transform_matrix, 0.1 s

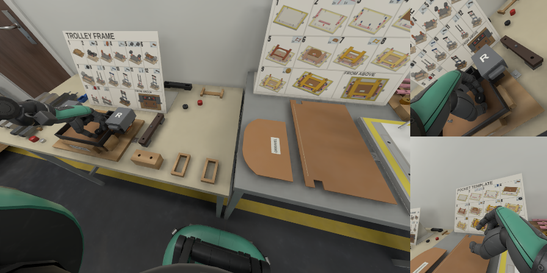R 471 -324 988, 26 84 -48, 90 -2 44, 17, tips 15 24 124, 15 69 126, 7 43 74, -10 40 66, -21 39 60. L 390 497 825, -1 0 -100, -100 6 1, 23, tips 16 -29 124, 23 -66 125, 6 -68 124, -10 -40 63, -22 -40 56. Base. Head 14 40. Camera 183 21 1188, 57 19 -80, 24 -97 -6
right matrix: -0.362 0.896 0.258 0.471 0.542 -0.022 0.840 -0.324 0.758 0.444 -0.477 0.988; gripper: 0.017; thumb: 0.015 0.024 0.124; index: 0.015 0.069 0.126; middle: 0.007 0.043 0.074; ring: -0.010 0.040 0.066; little: -0.021 0.039 0.060
left matrix: -0.064 -0.998 -0.012 0.390 -0.998 0.064 -0.004 0.497 0.005 0.012 -1.000 0.825; gripper: 0.023; thumb: 0.016 -0.029 0.124; index: 0.023 -0.066 0.125; middle: 0.006 -0.068 0.124; ring: -0.010 -0.040 0.063; little: -0.022 -0.040 0.056
base: 0.000 0.000 0.000
head: 0.249 0.692

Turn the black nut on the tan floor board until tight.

right matrix: -0.364 0.896 0.255 0.471 0.542 -0.019 0.840 -0.324 0.758 0.444 -0.479 0.988; index: 0.015 0.069 0.125; middle: 0.006 0.043 0.074; little: -0.021 0.039 0.059
left matrix: 0.428 -0.904 -0.013 0.390 -0.904 -0.428 -0.002 0.497 -0.003 0.012 -1.000 0.824; gripper: 0.026; thumb: 0.017 -0.028 0.124; index: 0.023 -0.069 0.125; middle: 0.006 -0.068 0.125; ring: -0.010 -0.040 0.064; little: -0.021 -0.040 0.056
